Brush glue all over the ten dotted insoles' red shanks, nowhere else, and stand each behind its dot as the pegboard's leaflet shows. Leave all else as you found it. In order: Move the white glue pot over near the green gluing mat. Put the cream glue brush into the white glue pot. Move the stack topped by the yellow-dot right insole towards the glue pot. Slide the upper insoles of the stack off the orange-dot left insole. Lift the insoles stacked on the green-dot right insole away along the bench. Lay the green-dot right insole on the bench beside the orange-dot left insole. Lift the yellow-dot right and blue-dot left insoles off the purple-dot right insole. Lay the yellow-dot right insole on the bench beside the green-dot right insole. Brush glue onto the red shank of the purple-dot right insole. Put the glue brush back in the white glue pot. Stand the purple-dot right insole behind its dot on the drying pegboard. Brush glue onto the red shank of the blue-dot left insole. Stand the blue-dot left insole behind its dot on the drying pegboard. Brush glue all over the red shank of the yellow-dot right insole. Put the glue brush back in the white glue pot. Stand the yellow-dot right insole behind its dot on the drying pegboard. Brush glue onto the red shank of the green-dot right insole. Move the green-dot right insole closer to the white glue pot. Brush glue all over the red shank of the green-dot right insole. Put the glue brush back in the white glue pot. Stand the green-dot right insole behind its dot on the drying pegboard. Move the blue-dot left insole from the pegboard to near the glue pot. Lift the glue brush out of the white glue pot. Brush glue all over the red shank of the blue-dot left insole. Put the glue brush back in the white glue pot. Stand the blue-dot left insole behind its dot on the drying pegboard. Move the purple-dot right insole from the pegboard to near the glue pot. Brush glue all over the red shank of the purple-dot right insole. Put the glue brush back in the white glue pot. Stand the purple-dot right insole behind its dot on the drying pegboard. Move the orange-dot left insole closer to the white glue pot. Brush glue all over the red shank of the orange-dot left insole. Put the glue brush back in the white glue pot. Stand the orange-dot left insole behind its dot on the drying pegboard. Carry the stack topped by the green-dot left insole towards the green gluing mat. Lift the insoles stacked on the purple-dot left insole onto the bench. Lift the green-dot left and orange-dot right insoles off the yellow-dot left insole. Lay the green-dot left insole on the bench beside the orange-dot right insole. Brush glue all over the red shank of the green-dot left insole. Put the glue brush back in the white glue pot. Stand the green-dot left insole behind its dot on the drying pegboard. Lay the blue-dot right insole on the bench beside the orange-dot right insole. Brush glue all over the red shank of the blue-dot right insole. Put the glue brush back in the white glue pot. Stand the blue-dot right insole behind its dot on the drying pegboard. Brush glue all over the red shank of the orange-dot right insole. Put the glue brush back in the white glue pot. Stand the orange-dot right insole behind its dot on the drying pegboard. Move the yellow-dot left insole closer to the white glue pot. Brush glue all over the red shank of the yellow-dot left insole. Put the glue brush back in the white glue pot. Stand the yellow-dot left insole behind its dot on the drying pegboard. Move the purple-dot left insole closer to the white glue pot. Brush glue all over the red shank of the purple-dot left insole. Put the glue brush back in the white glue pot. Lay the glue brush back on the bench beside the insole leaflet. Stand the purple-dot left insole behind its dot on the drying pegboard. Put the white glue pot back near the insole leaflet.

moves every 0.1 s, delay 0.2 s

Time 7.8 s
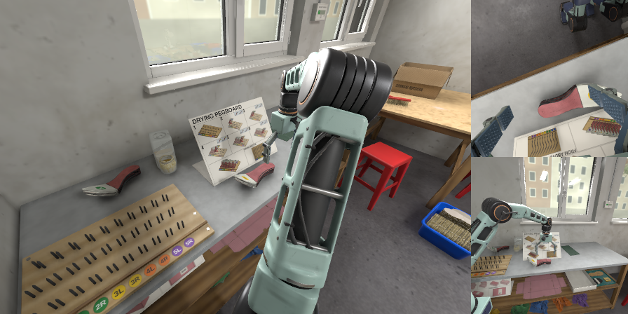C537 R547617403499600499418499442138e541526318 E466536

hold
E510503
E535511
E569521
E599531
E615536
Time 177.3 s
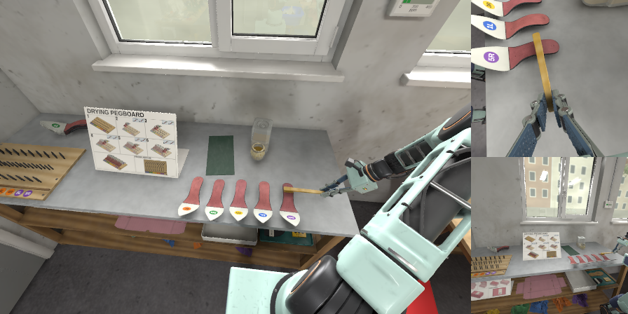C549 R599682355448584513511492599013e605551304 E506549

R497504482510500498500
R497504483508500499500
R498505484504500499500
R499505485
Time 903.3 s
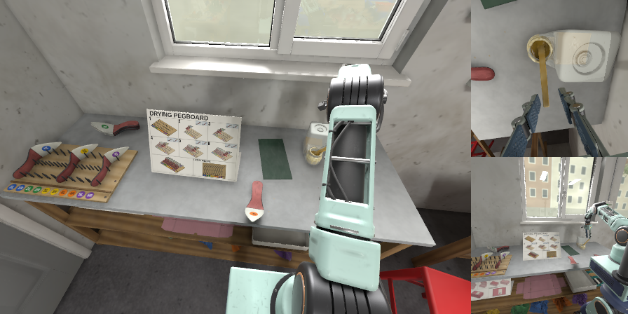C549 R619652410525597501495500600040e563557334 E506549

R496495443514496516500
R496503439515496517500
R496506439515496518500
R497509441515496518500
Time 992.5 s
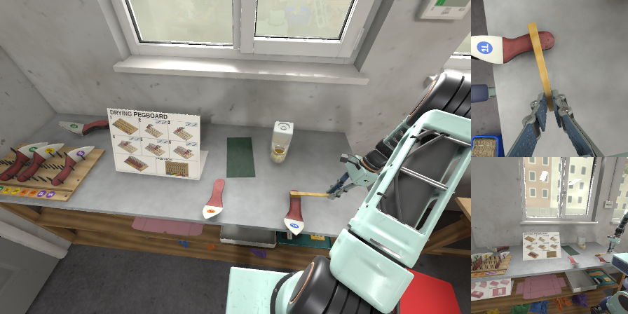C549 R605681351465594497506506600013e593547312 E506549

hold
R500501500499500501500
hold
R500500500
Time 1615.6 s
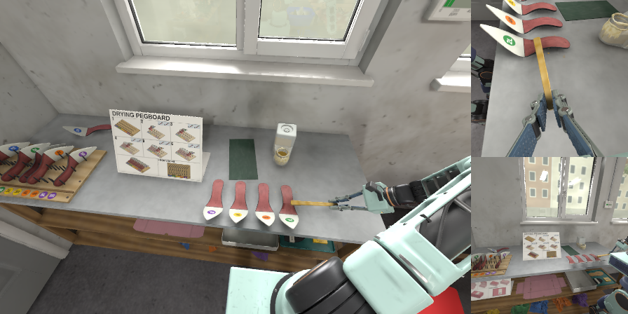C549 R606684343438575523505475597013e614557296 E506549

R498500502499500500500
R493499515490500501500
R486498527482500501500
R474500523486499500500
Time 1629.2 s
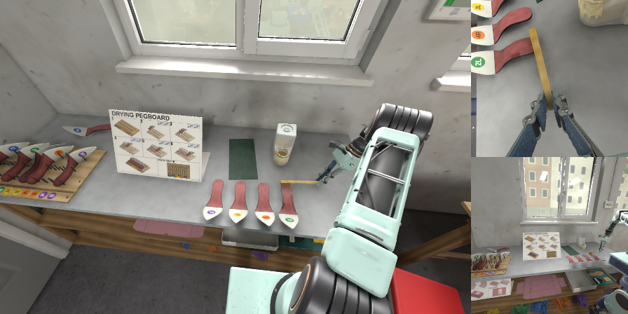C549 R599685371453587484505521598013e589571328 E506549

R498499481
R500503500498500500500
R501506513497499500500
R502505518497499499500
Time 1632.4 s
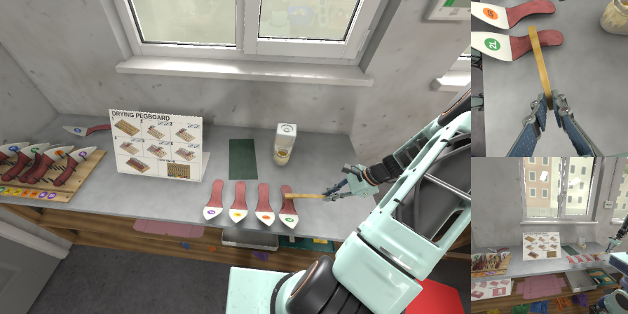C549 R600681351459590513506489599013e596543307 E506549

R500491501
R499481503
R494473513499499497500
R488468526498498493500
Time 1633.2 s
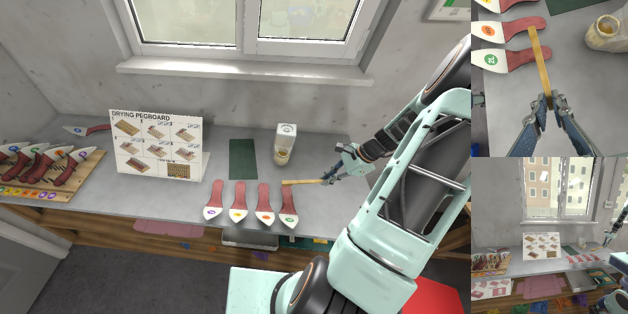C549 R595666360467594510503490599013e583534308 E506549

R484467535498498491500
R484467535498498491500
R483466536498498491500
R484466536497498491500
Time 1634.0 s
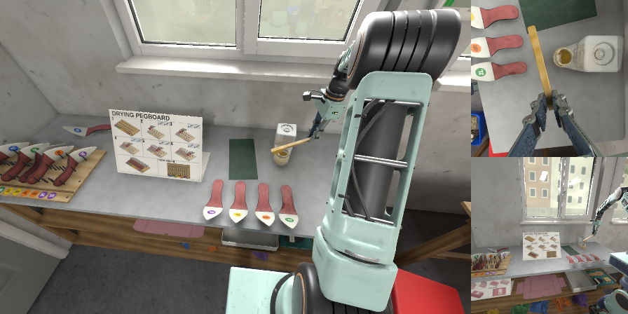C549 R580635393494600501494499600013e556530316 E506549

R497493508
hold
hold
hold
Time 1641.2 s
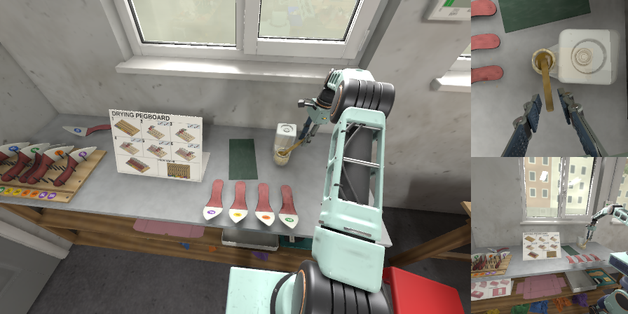C549 R582658411484599496491502600036e568560334 E506549

hold
R500500500
hold
hold
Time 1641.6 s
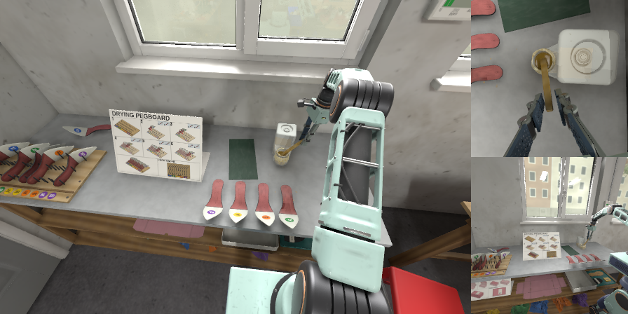C549 R582658411485599496491502600019e567560334 E506549

hold
R500500500500500500496
hold
hold
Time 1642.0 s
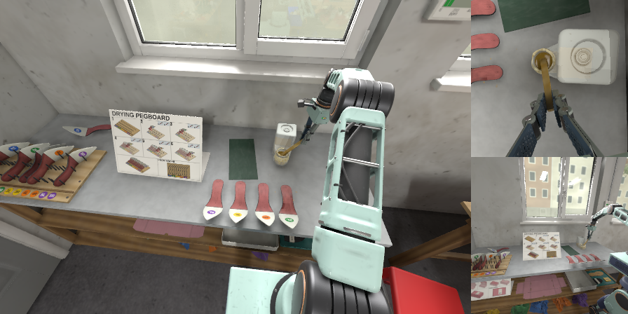C549 R582658411485599496491502600013e567560334 E506549

hold
hold
hold
hold
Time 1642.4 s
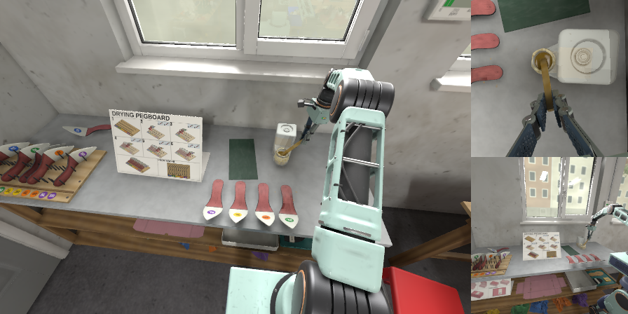C549 R582658411485599496491502600013e567560334 E506549

hold
hold
R497495500500499497500
R493490500501499493500
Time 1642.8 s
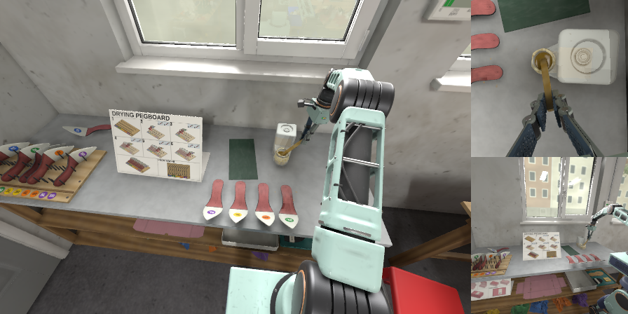C549 R582658411485599496491502600013e567560334 E506549

R490487499502499490500
R489486499502498489500
R489486499502498489500
R489486499502499489500
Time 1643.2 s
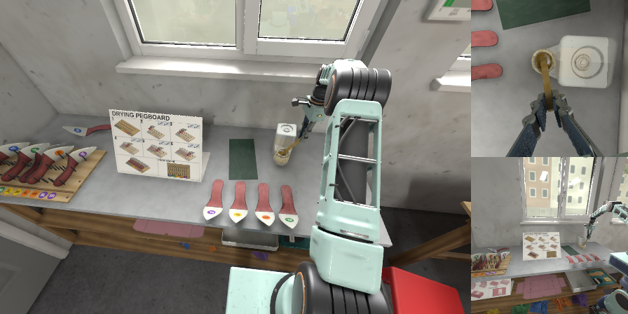C549 R579654410496600499489501599013e561554333 E506549

R490483499501499490500
R492479499501499490500
R494476499501500491500
R495476499501500492500
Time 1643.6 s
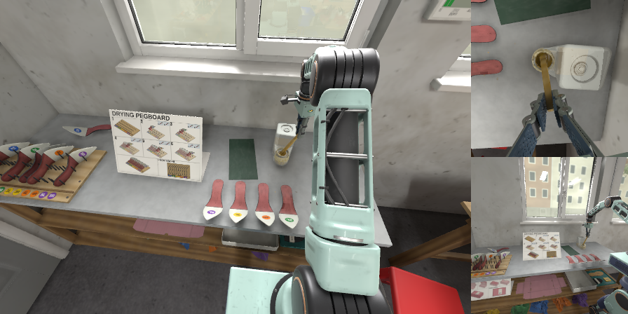C549 R574647410512599502487500599013e550545329 E506549

R497481500500500494500
R498489500500500496500
R499495500500500498500
R499497500
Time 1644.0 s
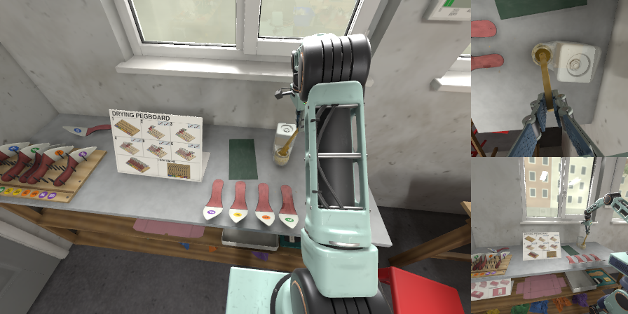C549 R573638410523597503487500599013e543540326 E506549

R499497500500500499500
hold
R499498500
R499498500
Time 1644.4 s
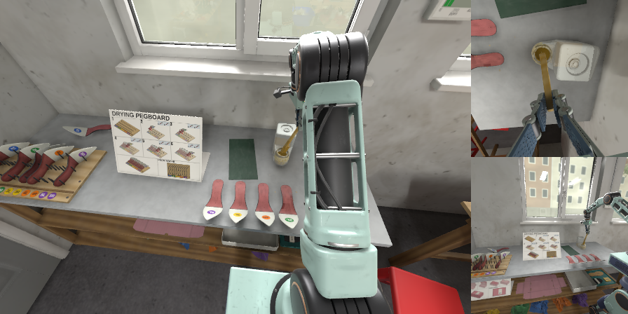C549 R572636410524597503487500599013e541539325 E506549

R499497500500500499500
R499498500
R499498500
R499498500
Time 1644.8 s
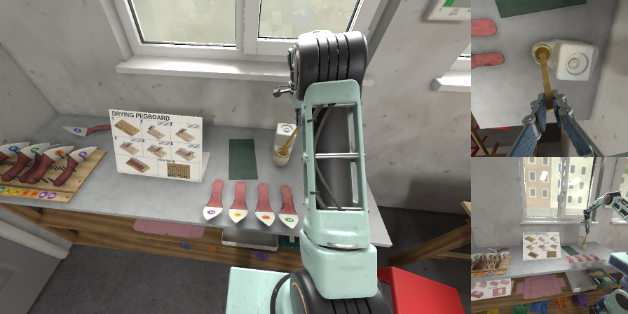C549 R572636410525597503487500599013e541539325 E506549

R499497500500500499500
R498498500
R498498499
R499498499
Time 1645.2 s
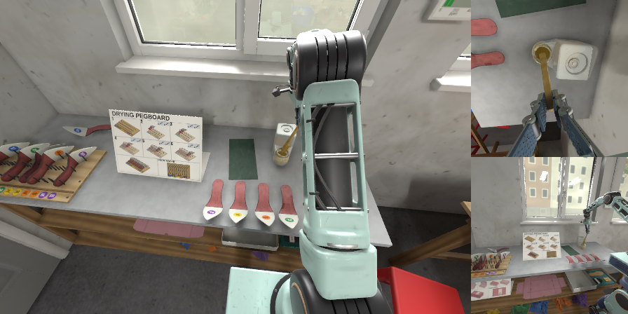C549 R571634410526596503487500599013e540538325 E506549

R500498500500500499500
R499498500
R499498500
R500498500
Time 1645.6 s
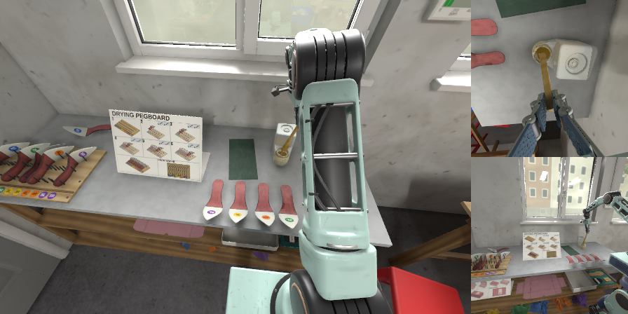C549 R571634409527596504487500599013e539538324 E506549

R500498500500500499500
R499498500
R498497499
hold
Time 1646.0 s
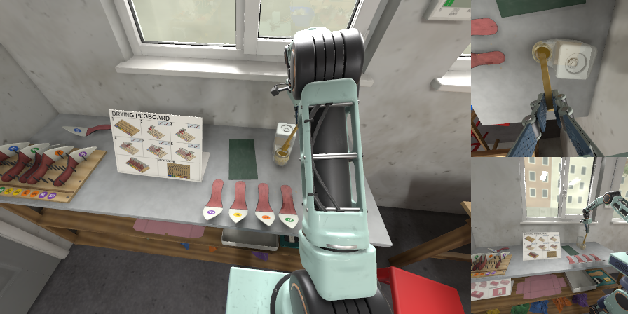C549 R570633409528596504487500599013e539538324 E506549

R499498500500500499500
R499498500
R499498500
R499498500
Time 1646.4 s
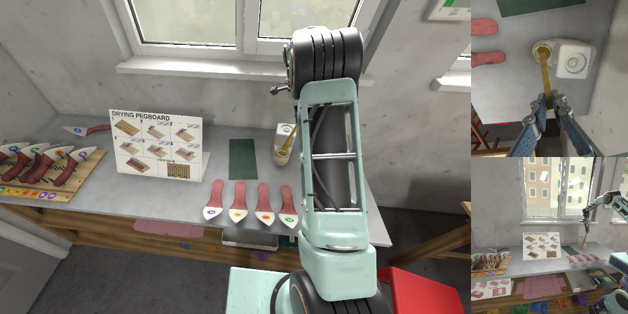C549 R570632409529596504487500599013e538537324 E506549

R499497500501500499500
R499497500
R499497500
R499497500
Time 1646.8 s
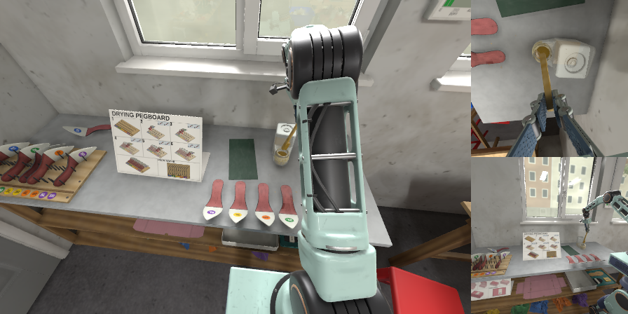C549 R570631409530595504487500599013e537537323 E506549

R499496500500500499500
R500494498500500500500
R504496490500501506500
R509501481501502513500
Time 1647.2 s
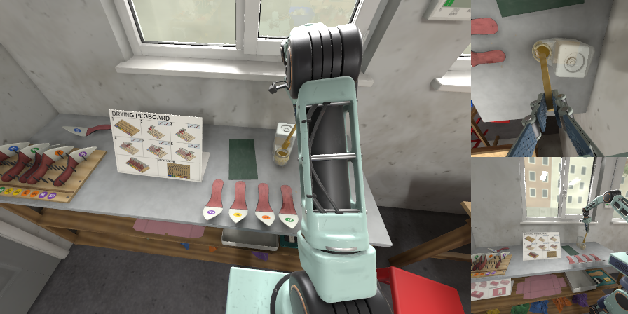C549 R569629409531595504487500599013e537536323 E506549

R513508474501502517500
R514514471501502518500
R513518472501502519500
R513519472500502519500
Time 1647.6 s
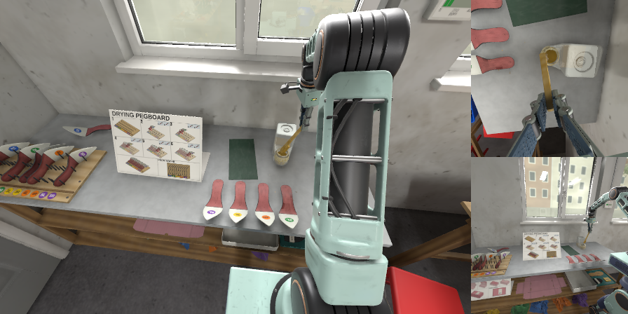C549 R573631400512599505490496599013e545530318 E506549

R514520471500502519500e540500490
R514522471500502519500
R514524471500502519500
R513526471500502519500
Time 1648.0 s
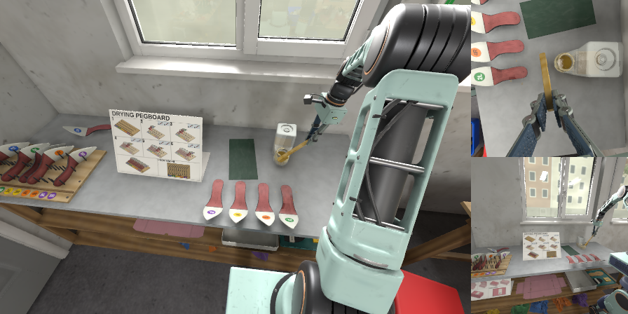C549 R579639388484599506495494600013e561528312 E506549

R514526471499502519500
R514527472499501519500
R514529472499501519500
R514531471499502518500
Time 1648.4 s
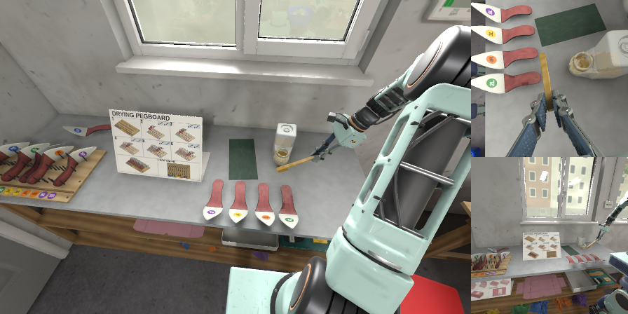C549 R586650375457590505500494600013e578533311 E506549

R513531472499502518500
R513533471499501519500
R514535471499501518500
R513535472498501517500
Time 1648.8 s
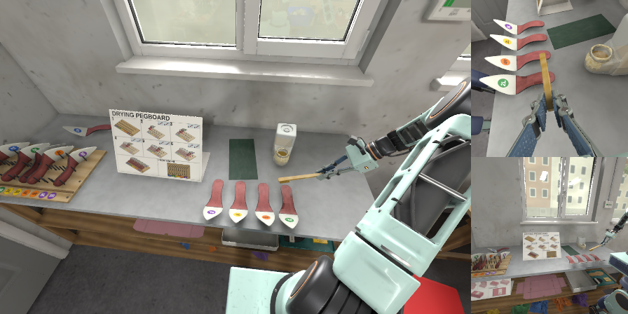C549 R592664363433574505503496600013e597548310 E506549

R510529478498501514500
R507521485499501509500
R503510493
R500503498500500501500
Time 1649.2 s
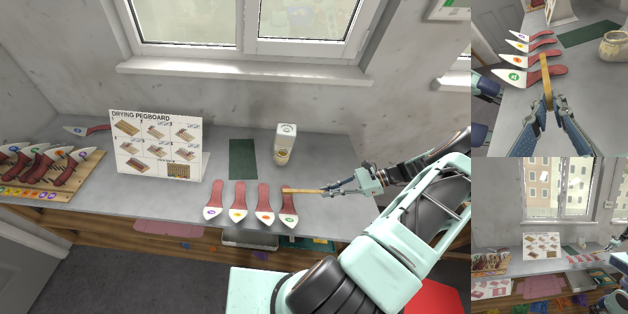C549 R597677353417556505506500600013e612571308 E506549

hold
hold
R504503499502500499500
R507506499504500499500
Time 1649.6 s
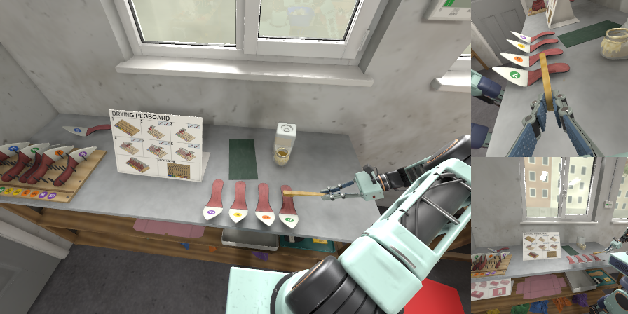C549 R597679352416554505506500600013e614575307 E506549

R508507499505501499500
R507508498505501499500
R504510498
R499511500
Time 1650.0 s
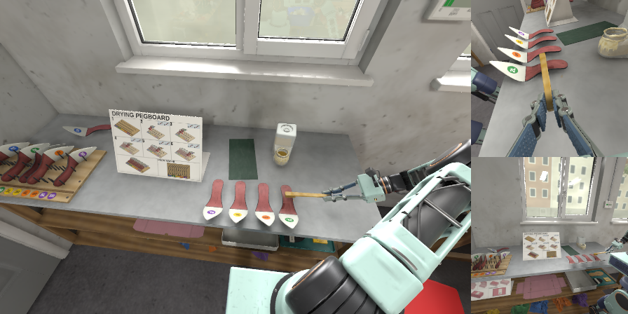C549 R600681351417555509506494600013e615576305 E506549

R485508502
R474504503
R481502502500500499500
R498501500
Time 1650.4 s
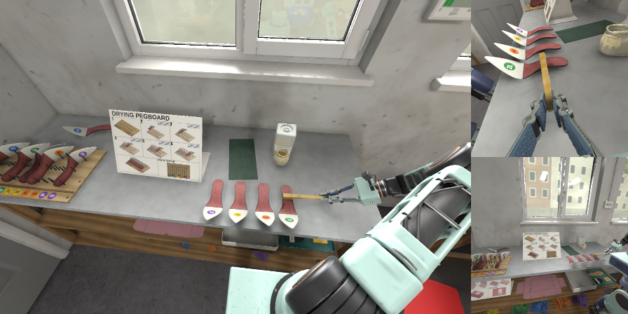C549 R596685351417555510507492599013e616578305 E506549

R516501498500500499500
R528501497
R534500497
R530500497
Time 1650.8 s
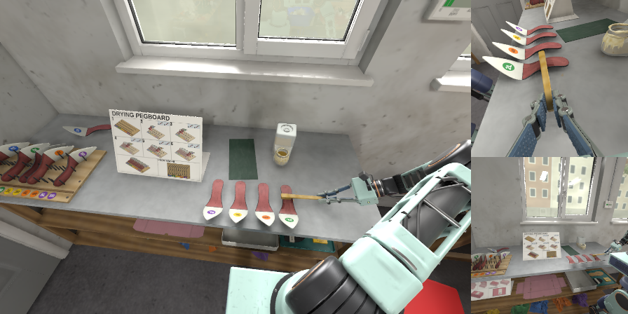C549 R598686351418556510506492599013e615577306 E506549

R504498499
R477497502
R464497504
R467500503
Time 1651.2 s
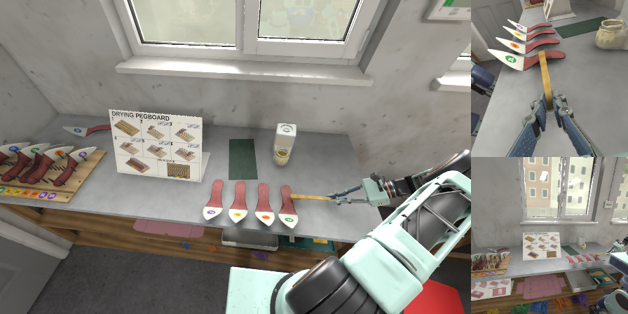C549 R604685351418556510507492599013e617582304 E506549

R482502502500500500500
R498502501500500499500
R516501499
R528500497
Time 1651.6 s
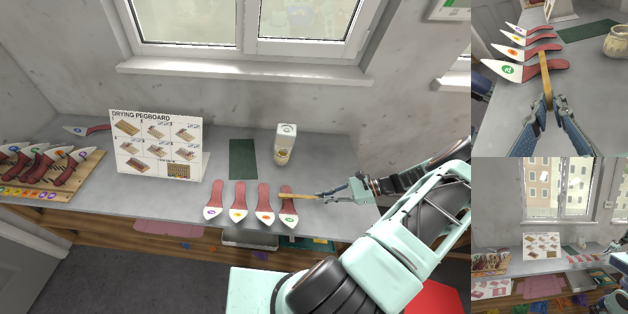C549 R593685351418557510506492599013e614575306 E506549

R534500496
R529500497
R505499499
R478497502
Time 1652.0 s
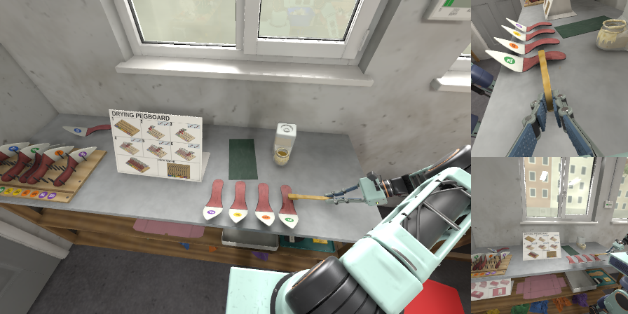C549 R605686351419557510506492599013e616580305 E506549

R464498504500500499500
R466500504
R481501502
R499502500500500499500
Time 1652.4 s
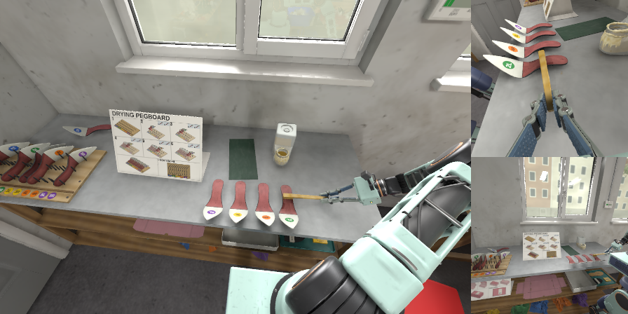C549 R596685351419558510507492599013e615576305 E506549

R516502498
R528501497
R534500497
R530500497
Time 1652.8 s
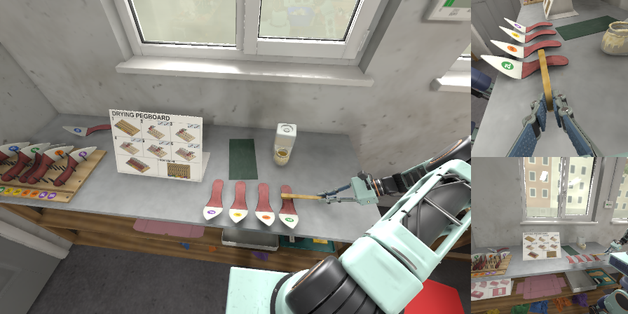C549 R598686351420559510506492599013e615575306 E506549

R504498499
R477497502
R464498504500500499500
R466500503
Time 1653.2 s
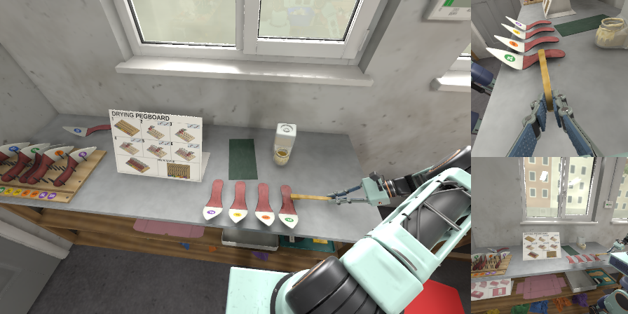C549 R604685351419558510507492599013e616580304 E506549

R481501502
R499502500500500500500
R516501498500500499500
R528501497
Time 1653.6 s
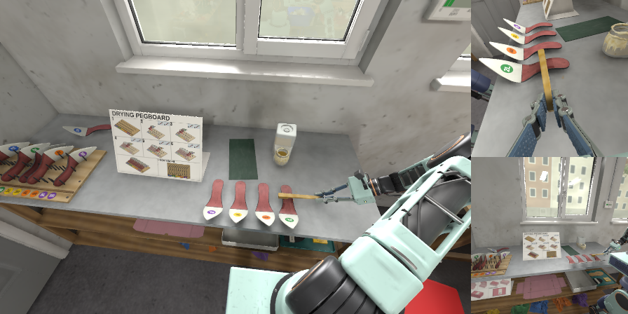C549 R593685352420559510507492599013e614572306 E506549

R534501497
R530500497
R505498499
R478497502
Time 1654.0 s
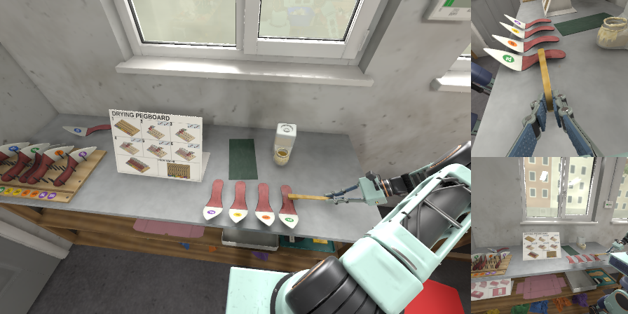C549 R605686351421560510506492599013e616577305 E506549

R464498504
R466500504
R481501502500500499500
R498502500
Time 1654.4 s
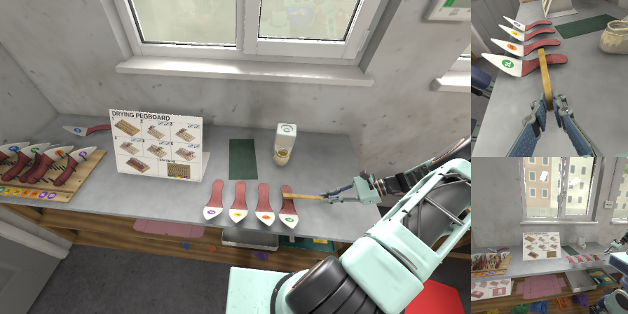C549 R596685351421560510507492599013e614574306 E506549

R516501498
R528501497499500500500
R531500497
R528500497500500499500
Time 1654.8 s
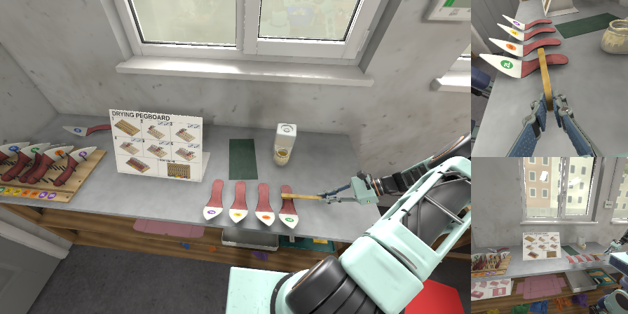C549 R596685351421561510506492599013e614572306 E506549

R517500498
hold
hold
hold
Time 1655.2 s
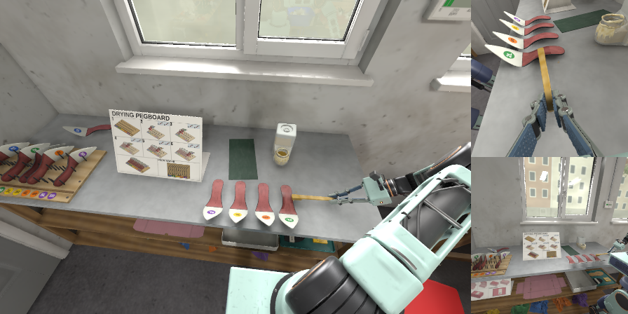C549 R607685350422562510506492599013e616578305 E506549

R487498502
R474497503
R467498503e494482502
R469500503
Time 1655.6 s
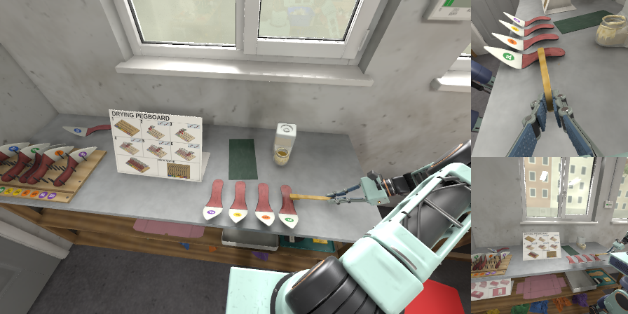C549 R605685351422562510506492599013e615576305 E506549

R482502502
R498502500
R515501498500500500500
R528500497
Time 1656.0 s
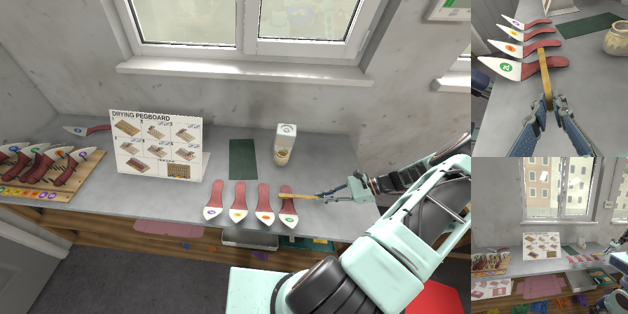C549 R593685351422562510506492599013e613570306 E506549

R534500497500501499500
R530501497
R505498500
R478497502
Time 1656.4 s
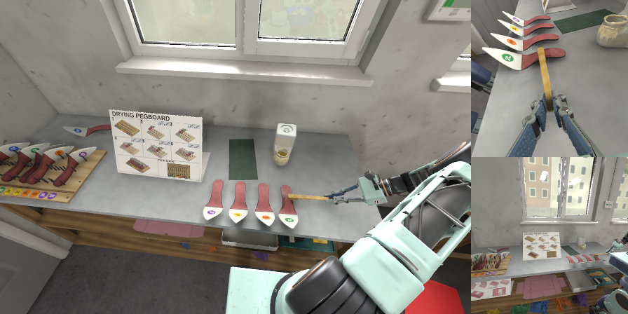C549 R605686351423563510507492599013e615575305 E506549

R465498504
R466500503
R481501502
R498502500500500500500
